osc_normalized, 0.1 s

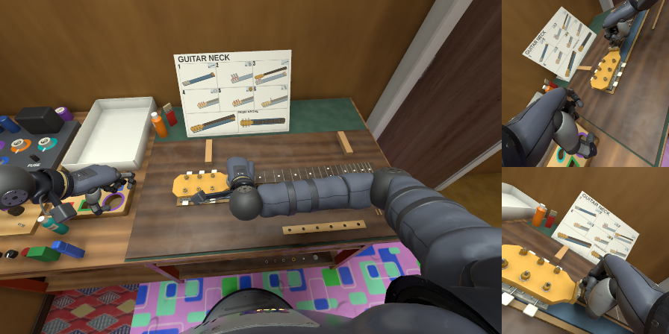R 492 -13 936, 36 8 -93, 93 -9 35, 0, tips 21 44 80, 17 49 125, 6 43 74, -10 40 66, -23 39 60. L 433 283 994, 0 1 -100, -77 63 0, 37, tips 15 -11 113, 15 -82 113, 7 -44 74, -10 -40 66, -22 -39 60. Base. Head -9 54. Camera 119 -12 1493, 58 -9 -81, -16 -99 0

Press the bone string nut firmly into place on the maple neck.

[0.003, 0.000, -0.010, 0.000, 0.000, 0.000, 1.00, 0.000, 0.000, 0.000, 0.000, 0.000, 0.000, 0.000, 0.000, 0.000, 0.000, 0.000, 0.000, 0.000, 0.000, 0.000, 0.000, 0.000, 0.000, 0.000, 0.000, 0.000, 0.24, 0.000, 0.000, 0.000, 0.000, 0.000, 0.000, 0.000, 0.000, 0.000, 0.000, 0.000, 0.000, 0.000, 0.000, 0.000, 0.000, 0.000, 0.000, 0.000, 0.000]
